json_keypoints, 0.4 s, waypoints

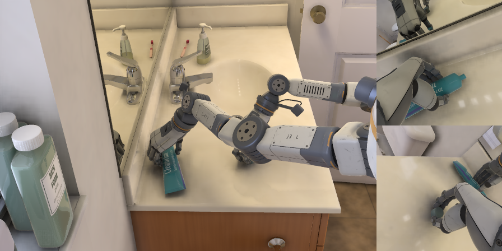R 486 36 20, -1 0 -100, 16 99 -1, 18, tips 15 30 124, 23 61 125, 6 64 125, -10 40 59, -21 40 54. L 662 198 25, 14 -22 -97, -56 -82 11, 36, tips 16 -21 124, 20 -70 126, 4 -72 125, -13 -73 121, -28 -72 110. Camera -193 802 820, 65 -52 -56, -65 -76 -5
{"right": {"points": [486.8, 36.1, 139.6, 482.5, 17.2, 19.7, 488.7, 54.2, 19.5], "thumb": [15.2, 29.8, 123.9], "index": [23.4, 60.6, 125.0], "middle": [6.0, 63.9, 124.7], "ring": [-9.6, 40.3, 59.3], "little": [-21.3, 39.9, 53.9]}, "left": {"points": [645.0, 224.1, 140.7, 646.2, 174.7, 27.9, 677.1, 220.5, 21.9], "thumb": [16.1, -20.8, 124.2], "index": [20.3, -70.5, 125.5], "middle": [3.6, -72.2, 125.2], "ring": [-12.7, -73.4, 121.2], "little": [-28.0, -71.8, 109.5]}}

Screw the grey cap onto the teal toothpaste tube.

{"right": {"points": [482.7, 22.6, 177.8, 482.2, 18.1, 57.3, 484.8, 40.2, 58.6], "thumb": [16.3, 40.4, 121.0], "index": [22.7, 57.1, 123.8], "middle": [6.0, 59.0, 122.8], "ring": [-10.1, 41.7, 56.5], "little": [-21.3, 40.9, 51.9]}, "left": {"points": [636.7, 219.5, 176.5, 637.9, 172.5, 64.3, 662.3, 204.6, 58.5], "thumb": [18.3, -56.0, 112.1], "index": [20.0, -50.4, 119.7], "middle": [4.0, -61.5, 122.1], "ring": [-12.5, -69.6, 120.9], "little": [-27.6, -69.5, 109.5]}}
